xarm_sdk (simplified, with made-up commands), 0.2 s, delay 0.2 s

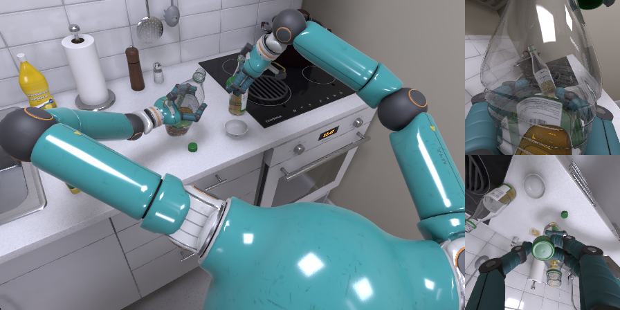R 482 257 260, 23 49 -84, -97 4 -25, 28, tips 0 -23 146, 12 20 146, -12 23 147. L 508 376 160, 84 -54 -8, -52 -75 -41, 39, tips 0 28 144, 12 -29 145, -12 -27 145. Camera -249 137 736, 69 10 -72, 21 -97 7
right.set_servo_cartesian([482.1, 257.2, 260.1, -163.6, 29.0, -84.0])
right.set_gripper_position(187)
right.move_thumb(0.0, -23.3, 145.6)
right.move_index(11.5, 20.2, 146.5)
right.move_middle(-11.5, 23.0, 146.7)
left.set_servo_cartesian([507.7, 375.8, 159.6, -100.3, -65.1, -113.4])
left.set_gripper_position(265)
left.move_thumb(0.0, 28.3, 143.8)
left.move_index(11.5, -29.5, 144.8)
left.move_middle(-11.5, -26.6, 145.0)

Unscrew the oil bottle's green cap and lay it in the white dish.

right.set_servo_cartesian([507.5, 255.8, 218.6, -190.6, 30.2, -137.0])
right.set_gripper_position(85)
right.move_thumb(0.0, -10.5, 141.5)
right.move_index(11.5, 12.3, 144.5)
right.move_middle(-11.5, 10.0, 142.7)
left.set_servo_cartesian([507.4, 388.6, 163.9, -101.7, -71.4, -110.7])
left.set_gripper_position(163)
left.move_thumb(0.0, 16.0, 140.8)
left.move_index(11.5, -27.4, 144.6)
left.move_middle(-11.5, -20.3, 144.4)
